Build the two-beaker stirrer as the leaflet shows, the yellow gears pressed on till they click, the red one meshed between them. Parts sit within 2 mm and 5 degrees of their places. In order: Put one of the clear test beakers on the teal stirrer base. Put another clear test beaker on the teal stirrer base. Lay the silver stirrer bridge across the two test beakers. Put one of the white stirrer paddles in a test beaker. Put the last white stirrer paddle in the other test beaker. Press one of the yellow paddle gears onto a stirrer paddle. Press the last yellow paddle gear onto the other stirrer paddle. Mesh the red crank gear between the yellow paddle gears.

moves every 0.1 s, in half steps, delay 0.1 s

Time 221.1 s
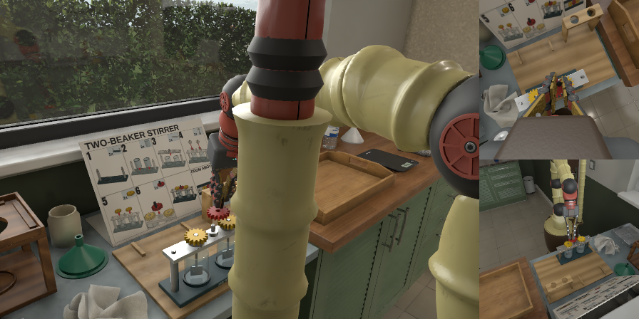C522 R495600427486591539593499537011e555522310

R491510487498496501500
R497502495
R501498497
hold
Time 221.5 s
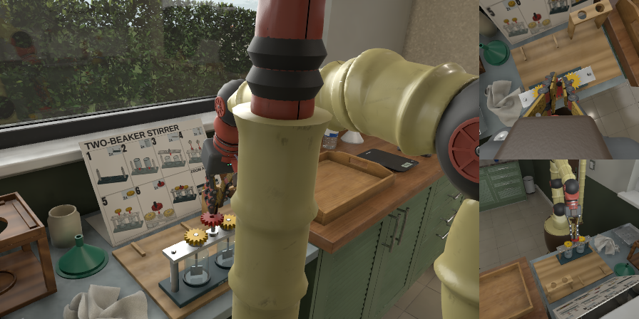C522 R493602425485591538592500539011e556522309

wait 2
R504500498
R505504497501502502500
R506506499
R506508499501502502500
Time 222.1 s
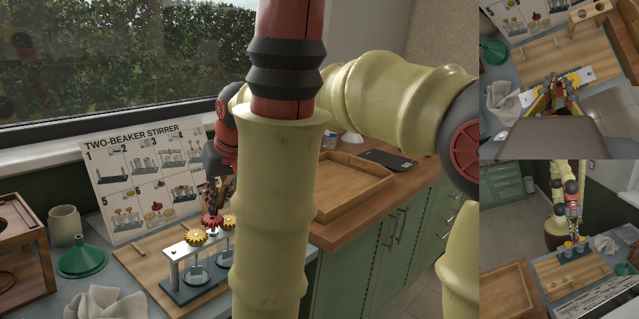C522 R494603425484591538593500538011e556522309

R504508498
R504508498
R504506498
R504508498
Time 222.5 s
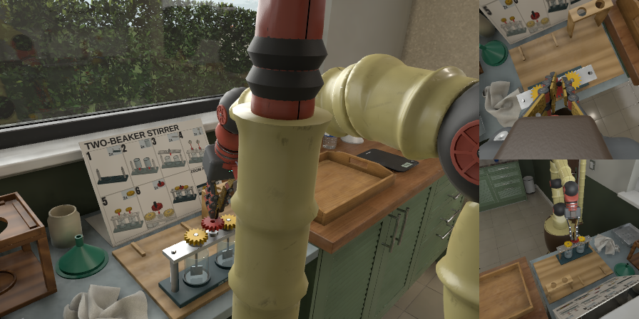C522 R494605425484591539593500537011e556522309

R501508497
R501508497
R504508498
R504508498
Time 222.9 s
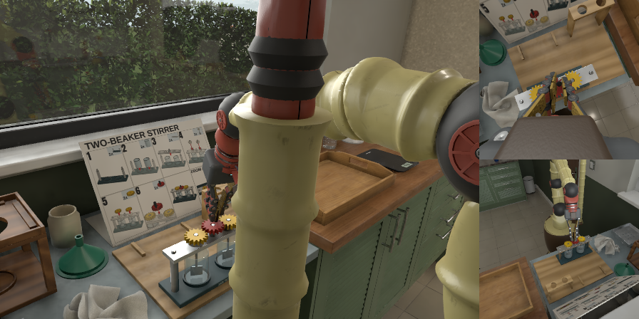C522 R494607425484591539593500537011e556523309

R503506496
R503504496
hold
hold
